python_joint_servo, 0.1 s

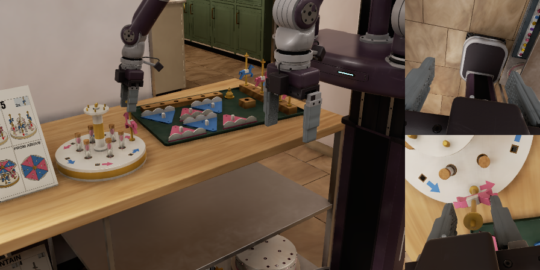R joints 43 54 23 66 12 29 -47, 452 -521 960, 17 -2 -99, -10 -99 0, 46. L joints -3 19 25 99 0 37 3, 440 167 1107, 0 0 -100, 0 -100 0, 94. Torso joints 862. Base. Camera 1074 770 1466, -53 -75 -40, -81 58 -2
right.servo_j([0.746, 0.944, 0.405, 1.155, 0.205, 0.507, -0.814])
right.gripper.move(0.046)
left.servo_j([-0.054, 0.329, 0.439, 1.721, -0.001, 0.653, 0.055])
left.gripper.move(0.094)
torso.move(0.862)
base.move(0.000, 0.000, 0.000)

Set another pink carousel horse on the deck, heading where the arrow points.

right.servo_j([0.747, 0.937, 0.404, 1.159, 0.204, 0.511, -0.814])
